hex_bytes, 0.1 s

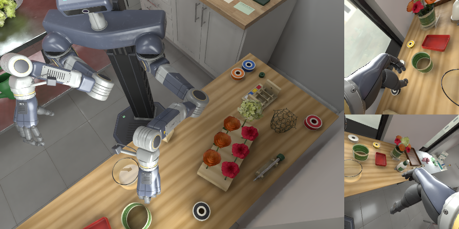R -494 704 339, 0 100 0, -9 0 -100, 96, tips 15 -12 123, 21 106 124, 4 106 125, -13 107 122, -28 104 102. L -137 838 148, 0 100 1, 9 -1 100, 24, tips 15 -27 125, 24 -65 126, 6 -66 125, -10 -40 66, -21 -39 60. Base. Camera 1938, -5 88 47, 100 6 0

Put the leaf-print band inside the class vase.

80080080080080080000080080080080080080080080080080080080080080080089673D8B1800800800CCA8007EA7FB80080C7FA80080F7F9800800800800800800800800800
